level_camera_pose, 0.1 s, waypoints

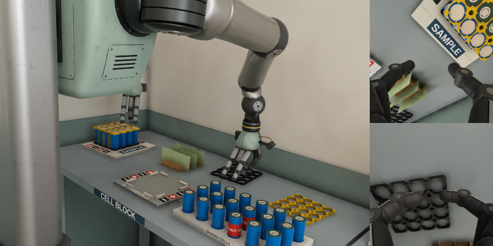R 234 468 1219, 0 100 0, -69 0 -72, 20, tips 0 -20 129, 23 103 129, 0 18 131, -23 101 131. L -185 352 1441, 0 100 1, -1 -1 100, 47, tips 0 34 145, 23 -100 132, 0 -32 147, -23 -100 132. Base. Camera 511, 1 25 97, 100 -5 0
R559617555500600500431500428020t500500500i500500500m500500500r500500500 L454588610500600501499499600047t500500500i500500500m500500500r500500500 B500500500

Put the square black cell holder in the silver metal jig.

R559618556500600499431500428020t500500501r500503497 L454589612500600500499500600046i500498498r500498498 B535496544
